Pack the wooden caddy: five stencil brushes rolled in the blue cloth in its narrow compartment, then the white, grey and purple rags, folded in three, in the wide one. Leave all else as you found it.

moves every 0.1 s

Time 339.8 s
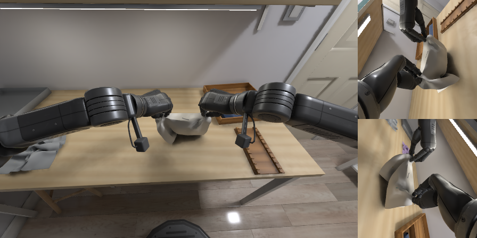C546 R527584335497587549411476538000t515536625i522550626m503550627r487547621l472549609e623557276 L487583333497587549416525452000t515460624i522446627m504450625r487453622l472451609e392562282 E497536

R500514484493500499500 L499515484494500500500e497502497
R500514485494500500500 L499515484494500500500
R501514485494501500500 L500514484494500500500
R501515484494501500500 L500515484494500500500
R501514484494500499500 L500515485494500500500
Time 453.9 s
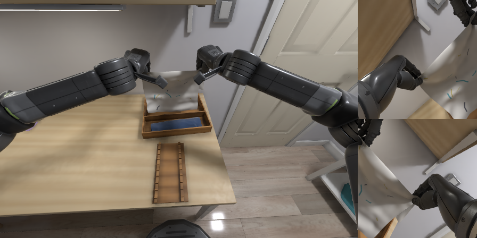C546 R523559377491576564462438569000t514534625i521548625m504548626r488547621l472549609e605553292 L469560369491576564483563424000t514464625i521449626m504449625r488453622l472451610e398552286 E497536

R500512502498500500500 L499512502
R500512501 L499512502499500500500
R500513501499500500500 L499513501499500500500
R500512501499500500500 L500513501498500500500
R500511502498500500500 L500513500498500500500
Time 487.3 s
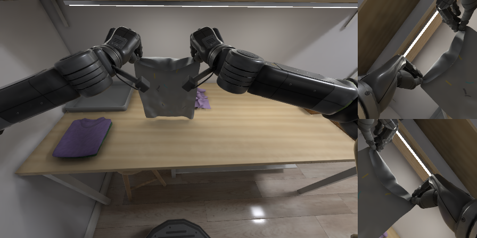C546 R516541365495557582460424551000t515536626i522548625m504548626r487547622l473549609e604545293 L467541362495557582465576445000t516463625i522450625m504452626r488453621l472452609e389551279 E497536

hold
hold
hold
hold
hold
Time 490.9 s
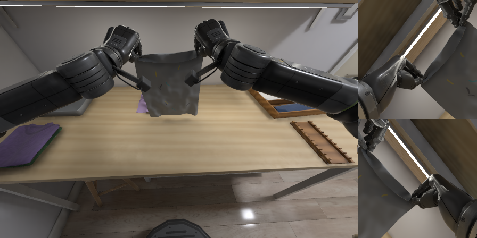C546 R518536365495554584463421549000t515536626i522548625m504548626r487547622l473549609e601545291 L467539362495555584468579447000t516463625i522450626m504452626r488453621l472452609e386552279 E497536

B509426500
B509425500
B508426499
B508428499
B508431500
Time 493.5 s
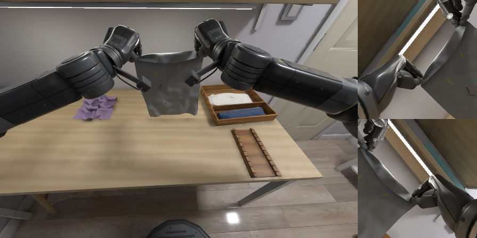C546 R518536365495554584463421549000t515536626i522548625m504548626r487547622l473549609e605545292 L467539362495555584468579447000t516463625i522450626m504452626r488453621l472452609e390552279 E497536

hold
hold
R499499508 L499499508
R499500517 L499500517
R499502528 L498501528
R499503533 L498501533501500500500
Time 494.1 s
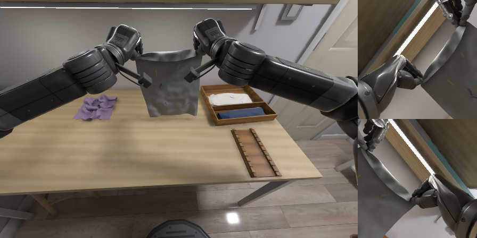C546 R518537371495554584463421549000t515536626i522548625m504548626r487547622l473549609e603546293 L466540368495555583468578447000t516463625i522450626m504452626r488453621l472452609e391553281 E497536

R498502535501500500500e488503509 L498500535e512501510
R498502535e486502509 L498500535502500500500e513500511
R498502535e485502509 L498499535
R499502534501500501500e483504510 L498501534
R499506530 L498505529
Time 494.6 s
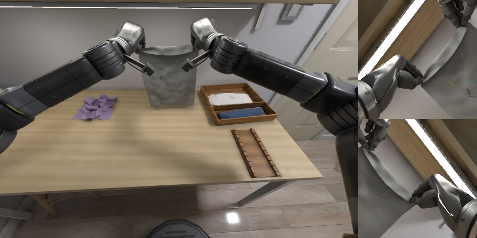C546 R517538388495554584463421548000t515536626i522548625m504548626r487547622l473549609e596547297 L465540385495554584468579448000t516463625i522450626m504452626r488453621l472452609e398553286 E497536

R499511522500500500500 L498511520500499500500
R500515503498499500500 L500513502498499500500
R501516484496500500500 L501514483496500500500
R503515470495500500500 L502513469496500500500
R502512466495500500500e514500492 L502512465495500499500
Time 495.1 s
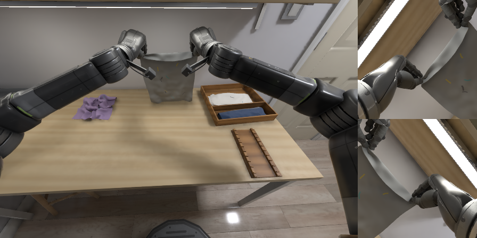C547 R517546388495557582463423552000t515536626i522548625m504548626r487547622l473549609e597550297 L465547385495557582469577444000t516463625i522450626m504452626r488453621l472452609e397556285 E497536

R502513467495500500500 L502513466494500499500
R502516468494500499500 L501516469493500500500
R502519470492500499500 L501519471492500500500e490499492
R502521472490500499500 L502520471490500500500
R502522473489499499500 L502521472489499499500
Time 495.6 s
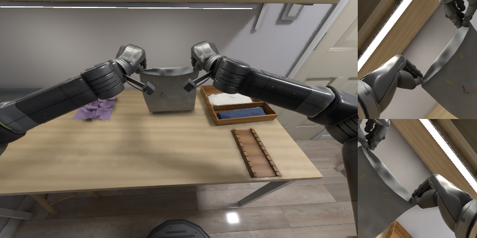C547 R518553375495565576462428559000t515536626i522548625m504548626r487547622l473549609e603551294 L466555371495565576470571437000t516463625i522450626m504452626r488453621l472452609e392557281 E497536

R502522473489499499500e508498494 L502522473489499499500
R502524473489500499500e507499495 L501523473489499499500
R501523474489500499500e506500496 L501523473490500500500
R501524474489500499500e506502496 L502523473490500500500
R501524474489499499500 L502523474489500500500
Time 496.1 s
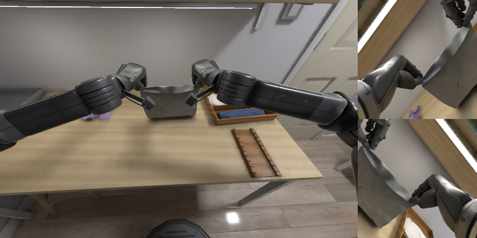C547 R519567360496579562461442571000t515536625i522548625m504548626r487547622l473549609e607551291 L467568356496578562471558424000t516463625i522450626m504452626r488453621l472452609e389558278 E497536

R502524474490500499500 L501522474489499499500
R502524474490500499500 L501524474489499499500
R501524474489500499500 L502523473490500499500
R501523474489499499500 L502523474489500500500
R501524474489499499500 L501523473489500500500e497502497
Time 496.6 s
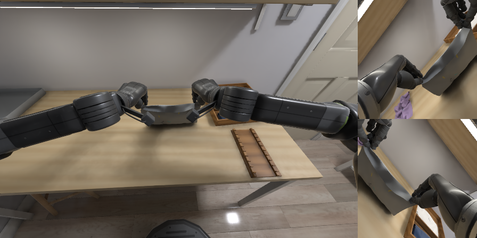C546 R519580348496588547459456580000t515536625i522548625m504548626r487547622l473549609e609554290 L468580344497588547472544415000t516463625i522450625m504452626r488453621l472452609e387561277 E497536

R502524474489500499500e504502497 L501523474489500499500e497501497
R502524474489500499500e504502497 L501523474489500499500
R502523474489500499500e503503497 L502523474488500499500
R501524474488500499500e501505499 L502524473488500500500
R501525475488500499500e502506499 L502524473488499499500
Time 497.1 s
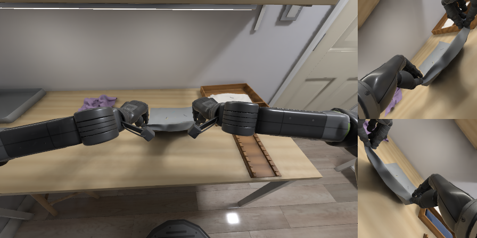C546 R520592335498595530459472587000t515536625i522548625m504548626r487547622l473549609e611556289 L468593331498595530473528408000t516463625i522450625m504452626r488453621l472452609e386562275 E497536

R501525475488500499500e502507499 L501524474489499499500
R502524475489500499500e502507498 L501522475489500499500
R502523474489500499500e501507499 L501523474489500500500
R501523475489499499500e501507499 L501523474489500500500
R501521478490499499500 L502521477490500499500
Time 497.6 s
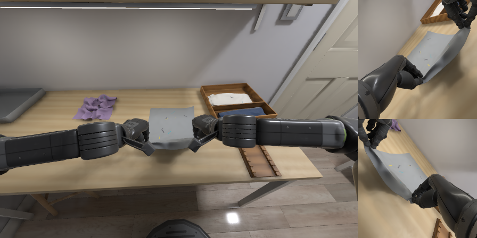C546 R521604322499599511458490590000t515536625i522548625m504547626r487547622l473549609e611559288 L469605317499599511474511404000t516463625i522450625m504452626r488453621l472452609e385566274 E497536

R501518480491500499500 L501518480491500499500
R501515484493500500500 L501514484493500499500
R501511488495500500500 L501510488495500500500
R501506493497500500500 L501505493497500500500
hold
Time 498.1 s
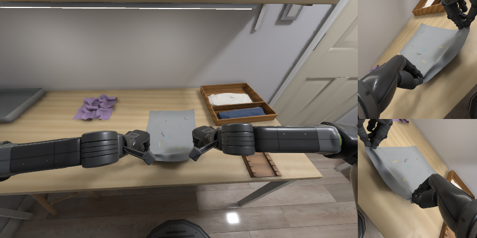C546 R521612315500600500458500591000t515536625i522548625m504547626r487547622l473549609e612562287 L470612310500600501474500403000t515463625i522451625m504452626r488453621l472452609e385569273 E497536

L500499499
hold
R500499499
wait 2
R500504499 L500505499
R500510499 L500510499
R500515499 L500515499
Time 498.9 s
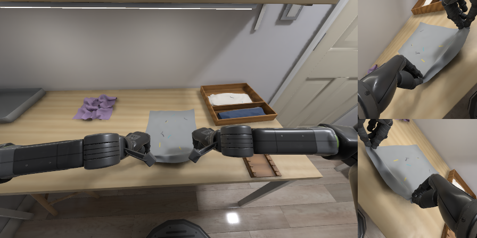C546 R521614315500600500458500591000t515536625i522549625m504547626r487547622l473549609e612563287 L470614310500600500474500403000t515463625i522451625m504452626r488453621l472452609e385570273 E497536

R500514499 L500514499
R500512499 L500512499
R500508499 L500509499
R500504500
hold
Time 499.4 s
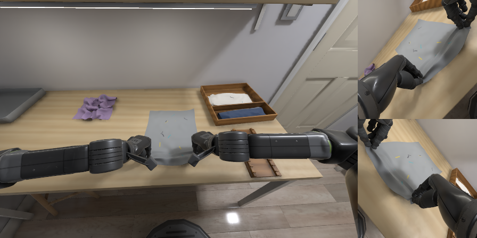C546 R521619315500600500458500591000t515536625i522548625m504547626r487547622l473549609e611566287 L470619310500600500474500403000t515463625i522451625m504452626r488453621l472452609e385573272 E497536

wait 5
R501498499t501513496i499494498m500498498r500501500l499501500 L499498499t501487496i499505498m500503498r500498501l500498500
R501496499t500503498i499504501m500507500r499509501l498508501 L499496499t500497498i499495500m499493499r499490502l499493501
R501495499t500490499i500517501m500516500r499517501l498522501 L499495499t500510499i500483501m500485500r499483501l498482501
R501495499t500484499i500524500m500523500r499526501l499523500 L499495499t500516499i500478501m500473502r499476500l500476500
R501496499t500484500i500521499r501518500l501515499 L499495500t500517500i500480499m500481500r501481500l501484499
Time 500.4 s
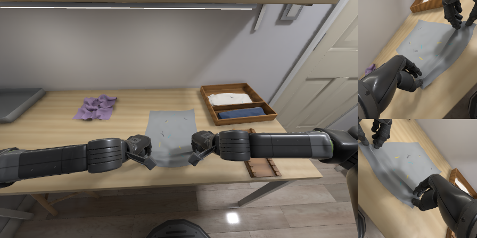C546 R522618315500600500458500591018t515529624i522562626m504562626r486564623l470567611e612566287 L469618310500600500474500403018t515471624i521438627m504437626r487437622l470435610e385572271 E497536

R501496500m500511500r501509499l501508499 Lt500510500r501490499l501492499
R500496500r501503499l502504499 L500496499t500503500r501497499l501495499
R500496500m500502500 L500497499
L500497499
Rl500501500
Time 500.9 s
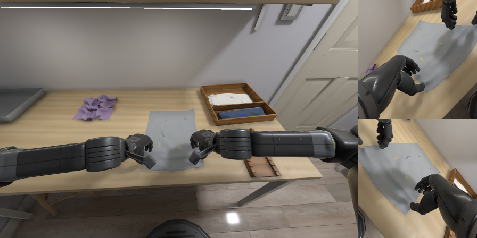C546 R522617315500600500458500591039t515520624i521574625m504573626r488574622l473575609e612565287 L469617310500600500474500403038t515480624i521426626m504427625r488426622l472424609e384572272 E497536

hold
hold
R500495506500501500500 L499494506
R500490514501502500500e498492503 L499490515501499500500
R499487524e496490505 L499488525
R499489530501502500500e495492506 L498490531501499499500
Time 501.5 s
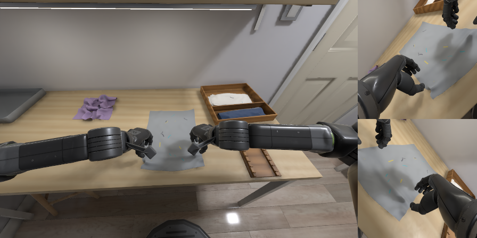C546 R522614321500600501459499591039t515520624i521574625m504573626r488574622l473576609e611563288 L469614317500600501475501403038t515480624i521426626m504427625r488426621l472424609e385570273 E497536

R499493536501503501500e493496507 L497492537501499499500
R498496539501503501500e490497508 L497496540501498500500
R498498540501503500500 L498498541
R498499541501503500500 L498498541501498500500
R498499540500503500500 L497499541e511497512
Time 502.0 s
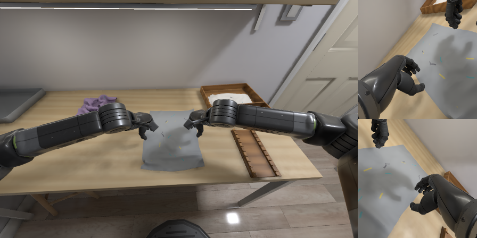C546 R521613339499600501464499593039t515520624i521574625m504573626r488574622l473576609e606562292 L467613335500600501477501403038t515480624i521426626m504427625r488426621l472424609e389569277 E497536

R498499540500503500500 L497499540501498500500
R498500538501503500500 L497500540501498500500
R499503534501503500500 L497503535500498500500
R499509524e488503507 L498509526
R500515515e492505504 L498514516
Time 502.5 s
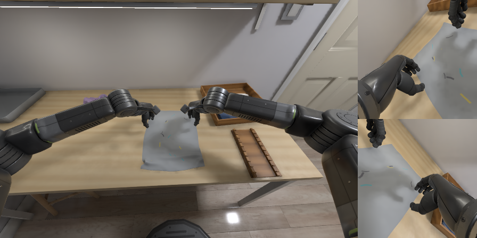C547 R520615357500600501468499595039t515520624i521574625m504573626r488574622l473576609e599562296 L466615353500600501480501402038t515480624i521426626m504427625r488426621l472424609e395569283 E497536

R500518507 L499518508
R500518503 L500518504
R499514501 L500516501
R500511500 L500510500
R500505500 L500505500
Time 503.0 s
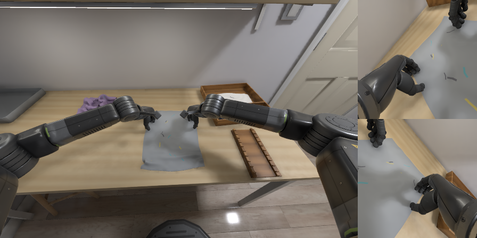C546 R520622359499600501468499595039t515519624i521574625m504573625r488574622l473576609e597566297 L466622356500600501480501402038t515480624i521426626m504427625r488426621l472424609e397573283 E497536

L500502499
hold
Rt500501500
hold
Rt500505500i500495500m500495500r500494500l500495500 Lt500495500i500506500m500505500r500505500l500506500
hold
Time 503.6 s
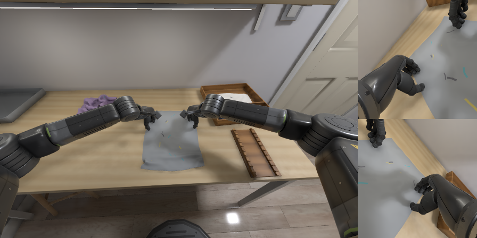C546 R520622359500600501468499595038t515520624i521573625m504572625r488573622l472575609e597566297 L466622356500600501480501402037t515480624i521427626m504428625r488427621l472425609e397573284 E497536

Ri500495500m500495500r500494500l500495500 Li500506500m500505500r500505500l500506500
Rt500505500i500495500m500495500r500494500l500495500 Lt500495500i500506500m500505500r500505500l500505500
Ri500495500m500495500r500494500l500495500 Li500506500m500505500r500505500l500505500
Rt500505500i500495500m500495500r500494500l500495500 Lt501495500i500506500m500505500r500505500l500505500
Rt501506500i500495500m500494500r500494500l500495500 Lt501495500i500506500m500505500r500505500l500505500
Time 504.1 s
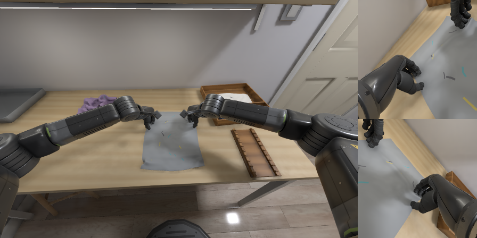C546 R520622359500600501468499595024t514525625i521564626m504563626r488562622l472566609e597566297 L466622356500600501480501402023t515476625i521438626m504437625r488436622l472435609e397573284 E497536

Ri500495500m500494500r500494500l500495500 Lt501494500i500506500m500505500r500505500l500505500
Rt501506500i500494500m500494500r500494500l500495500 Lt500494500i500507500m500506500r500505500l501505500
Rt500506500i500494500m500494500r500494499l500495500 Lt500493500i500507500m500506500r500505500l501505500
Rt500507500i500494500m500494500r500494499l500495500 Lt500493500i500507500m500506500r500505500l500505500
Rt500507500i500494500m500494500r500494500l500495500 Lt500492499i500508498m500506499r500505500l500504500
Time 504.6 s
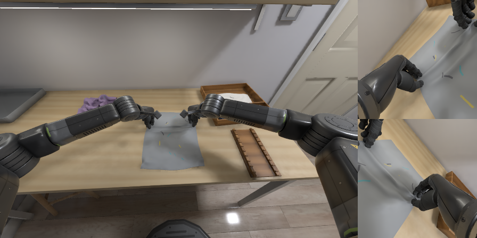C546 R520622359499600501468499595008t515532625i521555626m504554626r487553621l472558609e597566297 L466622356500600501480501402008t514469625i521447626m504445626r488444622l472443609e397573284 E497536

Rt500507499i500494499m500494499r500495500l500495500 Lt500492499i500507498m500506499r500505500l500505500
Rt500508499i500494499m500494499r500495500l501495500 Lt501492500m500506500r500505500l500505500
Rt500508499i500494499m500494499l501495500 Lm500505500r500505500l500505500
Rt500503499l500495500 Lt501496499i500501500m500501500r500505500l500504500
Rt501509498m500497499 Lt501490497i499504499m501503499
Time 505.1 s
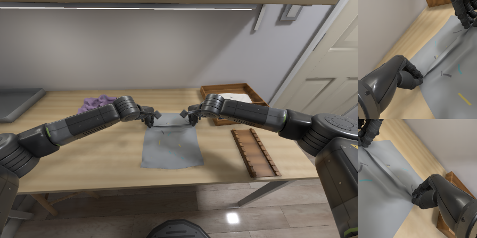C546 R520622360499600502468498595001t515533625i522550626m504549626r487547622l472550609e597566297 L466622356500600502480502402000t515464625i521453625m504451626r488452622l472450609e397573284 E497536

Rt501514496i499494498m501496498l500498500 Lt501486496i499506498m501504498
Rt501517496i499494498m501495498 Lt501487496
hold
hold
Rt501516495i499493497m500494497
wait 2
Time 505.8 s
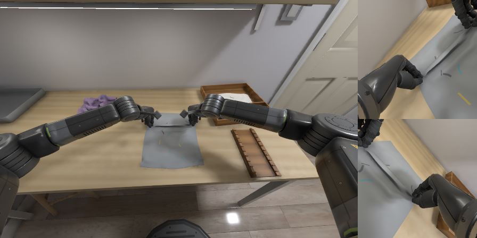C546 R520622359499600502468498595000t515536626i522550626m503550627r487547622l472549609e597566297 L466622356500600502480502402000t515462625i521454624m504450626r488453622l472451609e397573284 E497536

hold
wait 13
R501498498501500500500 L499498498501499500500
R501493497502500500500 L499492497502499500500
R501486496503501500500 L499485496503500500500
R501480496504501500500 L500479496504500500500
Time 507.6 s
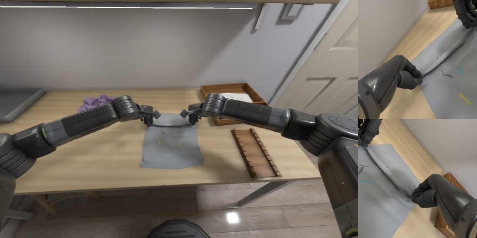C547 R520619358499600505468495595000t515538625i522550625m503548626r487547622l472549609e598565296 L466619355500600505480505402000t515462625i521453624m504451626r488453622l472451609e396572282 E497536

R501478495504500500500 L501479496504500501500e497490500
R500480496504500500500 L501480496504500501500e497490500
R500483497503500500500 L500483497503500501500
R500486497502500500500 L500487497502500500500
R500491498 L500492498
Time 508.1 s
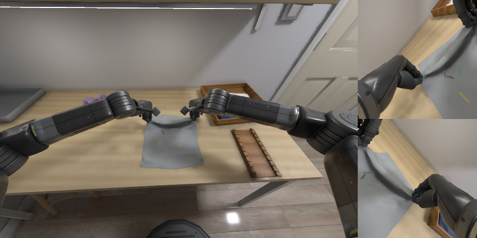C546 R520611357499600510468490594000t515538625i522550625m503548626r487547622l472549609e600562295 L466611354499600510480509402000t515462625i521453624m504451626r488453622l472451609e394568282 E497536

hold
hold
hold
L500499499
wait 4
R500491499503499500500e502495499 L500491499503500500500
R500481500507499500500e504492498 L500481498506500501500
